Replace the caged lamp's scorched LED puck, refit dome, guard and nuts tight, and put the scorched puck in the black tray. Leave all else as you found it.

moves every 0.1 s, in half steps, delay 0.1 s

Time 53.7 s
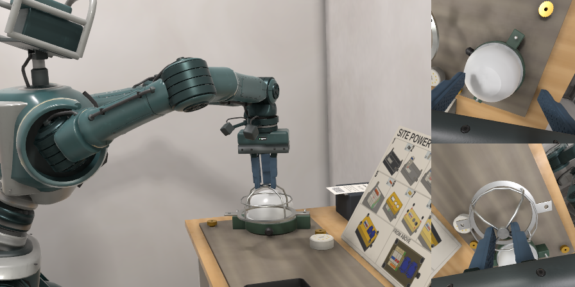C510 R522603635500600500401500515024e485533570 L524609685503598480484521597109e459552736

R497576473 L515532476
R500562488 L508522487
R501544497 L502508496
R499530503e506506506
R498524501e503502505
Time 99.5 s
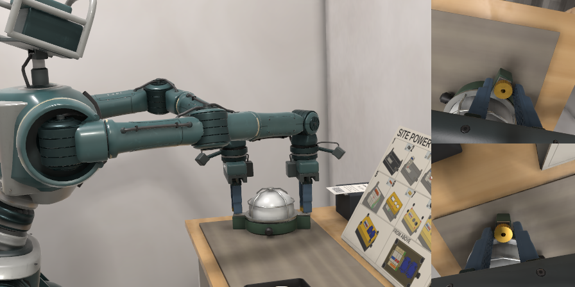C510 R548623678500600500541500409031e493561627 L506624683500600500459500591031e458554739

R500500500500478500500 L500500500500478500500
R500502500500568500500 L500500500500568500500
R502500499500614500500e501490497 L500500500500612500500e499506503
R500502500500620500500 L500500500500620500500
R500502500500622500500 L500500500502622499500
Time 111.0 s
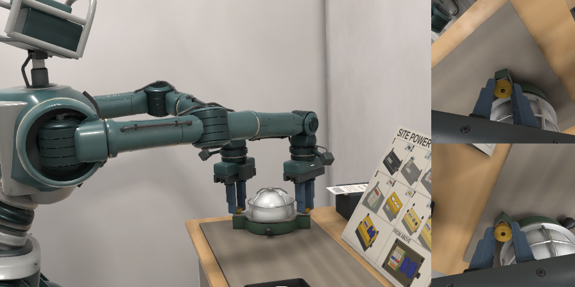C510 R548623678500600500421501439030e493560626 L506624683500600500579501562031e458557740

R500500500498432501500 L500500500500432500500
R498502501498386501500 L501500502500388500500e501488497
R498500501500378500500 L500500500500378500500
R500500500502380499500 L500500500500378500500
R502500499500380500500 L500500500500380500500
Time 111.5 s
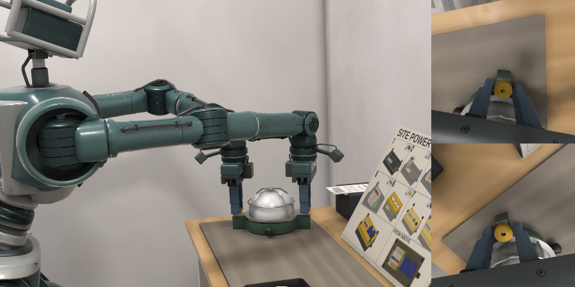C510 R548623678500600500498500400030e493561627 L506624683500600500502500600030e458555739

R500500500500378500500 L500500500497380499500e498488501
R499500503500394500484 L500500500497394499484
R502500499500478500500 L500500500500476500500
R500502500500568500500 L500500500500568500500
R501502497500612500500 L500500500502614499500
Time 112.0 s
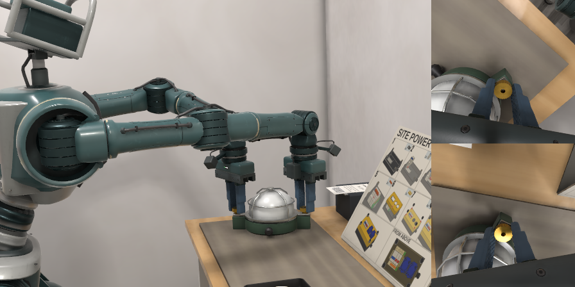C510 R548623678500600500528500404025e493561627 L506624683500600499472501596025e458555740

R500502500500620500500 L500500500503620501500e500506500
R500502500500622500500 L500500500503622501500
R500502500500622500500 L500500500502622499500e502504499
R500502500500622500500 L499500498502622499500
R501502502500606500510 L499500498502606499510e502498496
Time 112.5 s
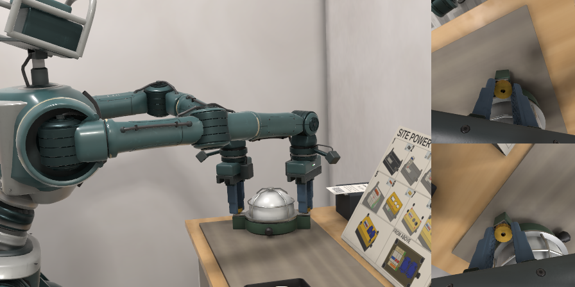C510 R548623677500600500433500426025e493560627 L506624683500600499567500575025e458557740

R501502502500520500506e499494506 L499500498502522499506e501494497
R501500502500432500500 L500500500500432500500
R500498500500388500500 L500500500498388501500
R498500501500380500500 L501500502500378500500e501492497
R500500500500380500500 L501500502500378500500
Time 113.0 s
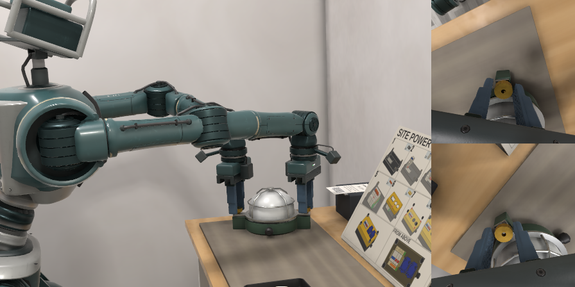C510 R548624678500600500476500403031e493560627 L506624683500600500524500597031e458556740

R500500500500378500500 L500500500498380501500e501490497
R500500500500378500500 L500502500498380501500
R500500500500394500484 L502500499500394500484
R500500500500480500500 L499500498500478500500
R500500500500568500500 L500500500500568500500e500500500
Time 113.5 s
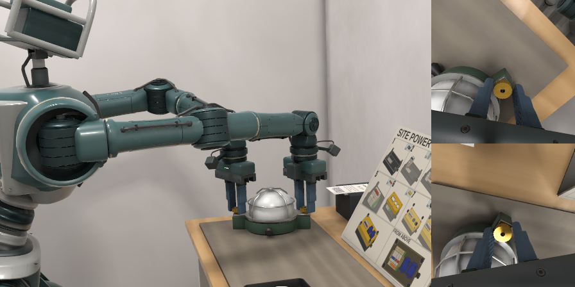C510 R548623678500600500555500416025e493561627 L506625683500600500445500583025e458555739

R502500499500612500500 L498500501500614500500
R502500499500622500500 L500500500502622499500
R500500500500624500500 L500500500502622499500e502506499
R500500500500622500500 L500500500500622500500
R500500500500620500500 L500500500502620499500
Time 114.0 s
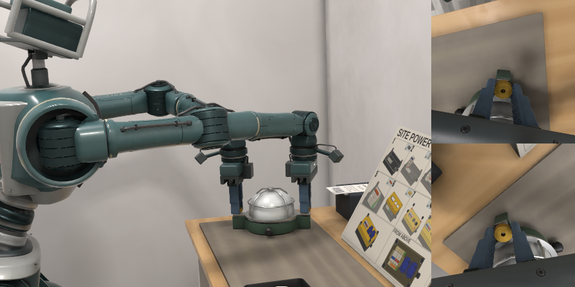C510 R548623678500600500452500412025e493560627 L506625683500600499548500588025e458556740

R501500502500604500510 L500500500502606499510e500500500
R501500502500522500506 L499500498502524499506
R500500500500432500500 L500500500500432500500
R500502500500388500500 L500500500500388500500e501494497
R500500500500380500500 L501500502500380500500
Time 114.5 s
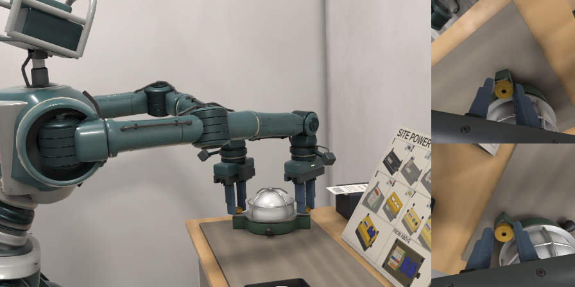C510 R549624678500600500455500411031e493560627 L506625683500600500545500589031e458556740

R498500501500380500500 L500500500498378501500e501490497
R500500500500378500500 L500500500498376501500
R500500500499378498500 L500498500498378501500
R500500500500394500484 L500500500498396501484
R500500500500476500500 L500500500500476500500e498496501
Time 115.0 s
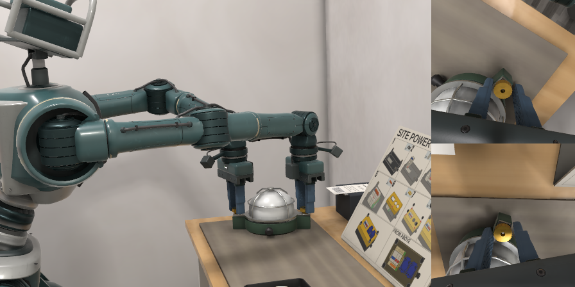C510 R548623678500600500559500420025e493561627 L506624683500600499441500580026e458555739

R500502500500564500500 L500500500502564499500
R502502499500610500500 L498500501502608499500
R500502500500618500500 L498500501500618500500e499502503
R500502500500618500500 L500500500500620500500
R500502500500618500500 L500500500503618501500
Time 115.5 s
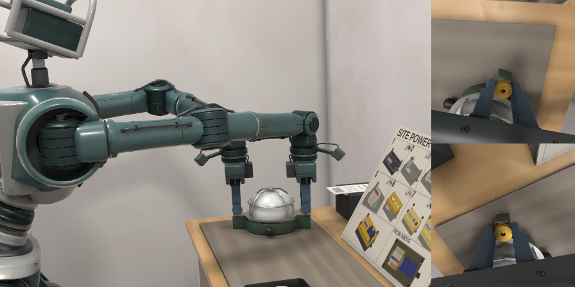C510 R548623678500600500476500403025e493561627 L506625683500600499524501597024e458556740

R500502500500618500500 L500500500502618499500
R501502502500610500500 L499500498502610499500e500502500
R499502503500570500500 L499500498500570500500
L499500498500528500500
hold
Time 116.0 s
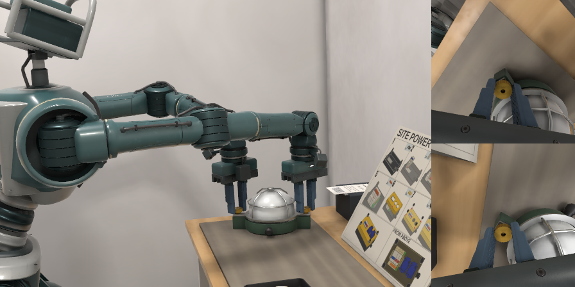C510 R548624677500600500417500444024e493561627 L506625683500600500583500556024e458557740

hold
R500500500500500500500
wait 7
R500500500500500500510 L499500498500500500510
R500500500500500500507 L499500498500500500507
hold
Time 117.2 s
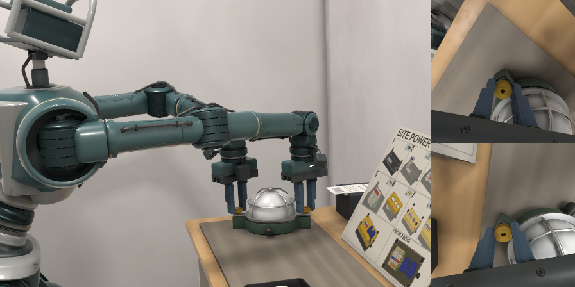C510 R548624677500600500417500444031e493560627 L506625683500600499583500556030e458557740

hold
hold
R500500500500474500500 L500500500500472500500
R501500502500432500500 L500500500500426500500
R501500502500404500500 L500500500498398501500e502496496
